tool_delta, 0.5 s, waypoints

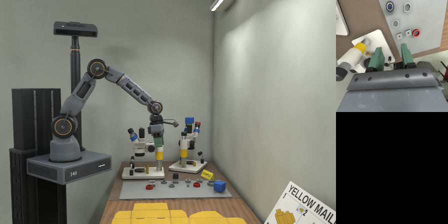R -43 299 1538, 12 99 -2, -12 0 -99, 42. Base. Camera 1306, 0 9 100, 100 -1 0

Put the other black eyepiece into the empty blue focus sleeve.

R570506634499486508500 B500500500
